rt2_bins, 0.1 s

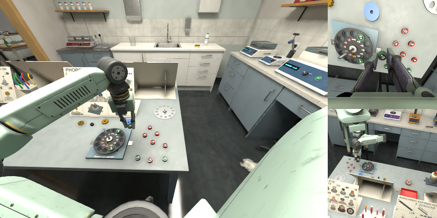R 593 -109 121, 0 -1 -100, -42 -91 1, 22. Base. Head -34 40. Camera 226 -48 492, 63 -43 -64, -56 -83 0

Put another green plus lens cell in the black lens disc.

0 131 141 121 128 129 118 255 128 128 128 128 128
